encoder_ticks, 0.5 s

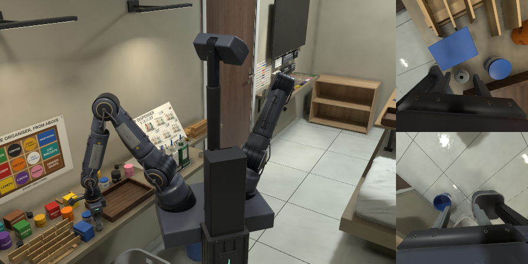R joints 34 15 8 95 -22 63 70, 402 -440 196, 0 0 -100, -100 -4 0, 55. L joints 55 15 -30 127 14 20 8, 103 486 35, -1 -1 -100, 98 21 -1, 54. Torso joints 580. Base. Camera -1138 338 982, 88 -22 -41, -25 -97 -2
2432,2221,2141,3124,1794,2766,2849,55,2670,2223,1711,3496,2202,2278,2143,54,580,0,0,2048

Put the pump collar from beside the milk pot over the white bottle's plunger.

2432,2221,2141,3124,1794,2766,2849,55,2712,2264,1751,3493,2246,2242,2103,14,580,0,0,2048
